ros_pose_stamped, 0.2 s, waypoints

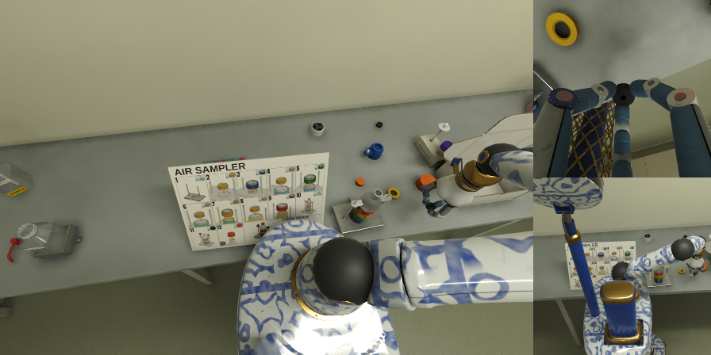R 247 -396 95, 1 -1 -100, -82 -58 0, 19, tips 0 -16 146, 15 9 146, -17 9 146. Base. Head -6 60. Camera 6 144 781, 50 -5 -87, -10 -99 0
pose: {position: {x: 0.2472, y: -0.3964, z: 0.0948}, orientation: {x: 0.888, y: -0.459, z: 0.005, w: 0.002}}
gripper: {position: 0.0190}
thumb: {thumb_x: 0.0000, thumb_y: -0.0155, thumb_z: 0.1461}
index: {index_x: 0.0155, index_y: 0.0091, index_z: 0.1459}
middle: {middle_x: -0.0165, middle_y: 0.0095, middle_z: 0.1461}
base: {forward: 0.0000, left: 0.0000, turn_left: 0.000}
head: {pan: -0.104, tilt: 1.049}

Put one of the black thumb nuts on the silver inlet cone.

pose: {position: {x: 0.2543, y: -0.3478, z: 0.1375}, orientation: {x: 0.888, y: -0.461, z: 0.002, w: -0.003}}
gripper: {position: 0.0039}
thumb: {thumb_x: 0.0000, thumb_y: -0.0036, thumb_z: 0.1401}
index: {index_x: 0.0005, index_y: 0.0001, index_z: 0.1379}
middle: {middle_x: -0.0005, middle_y: 0.0005, middle_z: 0.1371}
base: {forward: 0.0000, left: -0.0001, turn_left: 0.000}
